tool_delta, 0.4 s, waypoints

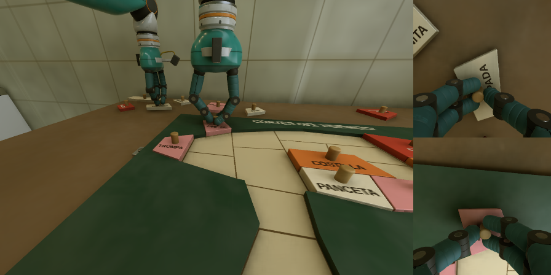R 17 99 283, 0 100 0, 100 0 -4, 1, tips 0 -10 145, 12 9 146, -12 7 146. L -162 106 464, 0 100 -1, -8 -1 -100, 2, tips 0 9 145, 12 -10 146, -12 -10 146. Base. Head 0 28. Camera 133, 0 47 88, 100 0 0

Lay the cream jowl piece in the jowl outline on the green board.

R500500500500500500520t500491501i500510501m500512501 L509512453500500503498t500496498i500502499m500502499 B500500500
